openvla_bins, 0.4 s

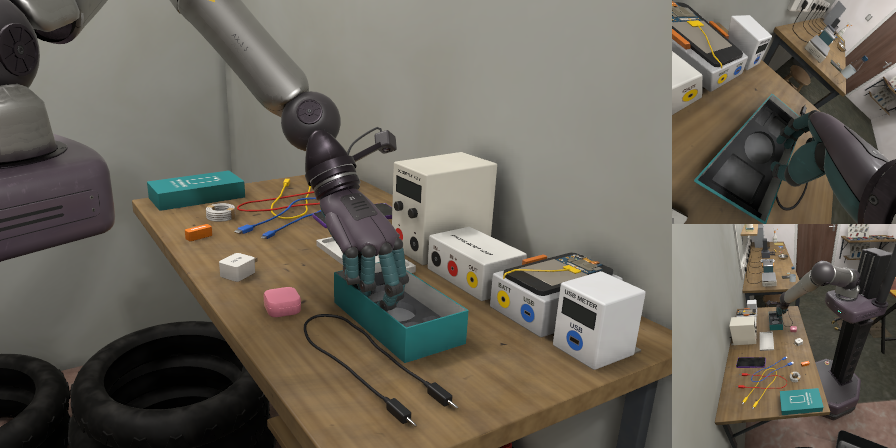R 50 90 803, 3 93 37, 56 29 -78, 29, tips 15 25 125, 24 69 126, 7 69 125, -10 40 66, -22 39 60. Base. Camera 408, 0 -94 -35

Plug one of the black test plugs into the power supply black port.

135 102 98 128 173 144 0 128 138 124 127 121 126 128 120 126 128 128 127 128 128 128 128 128 128
